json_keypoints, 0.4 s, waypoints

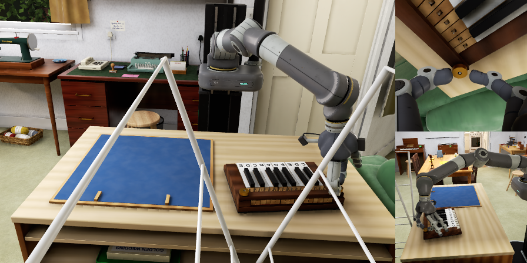R 785 315 68, 6 20 -98, -86 51 5, 25, tips 0 -25 158, 30 125 156, 0 23 160, -30 124 157. Base. Camera 1553 -67 570, -91 -2 -42, -4 100 3
{"arm": {"points": [777.6, 290.3, 185.3, 804.7, 303.3, 66.9, 766.1, 326.2, 69.2], "thumb": [0.0, -25.2, 157.7], "index": [30.3, 125.1, 156.5], "middle": [0.0, 23.1, 160.5], "ring": [-30.3, 124.2, 156.9]}, "base": [0.0, 0.0, 0.000]}

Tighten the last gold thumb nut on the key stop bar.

{"arm": {"points": [783.7, 288.2, 184.4, 806.8, 307.2, 66.0, 764.2, 320.5, 68.3], "thumb": [0.0, -25.6, 157.8], "index": [30.3, 125.7, 156.5], "middle": [0.0, 22.5, 160.3], "ring": [-30.3, 123.6, 157.6]}}
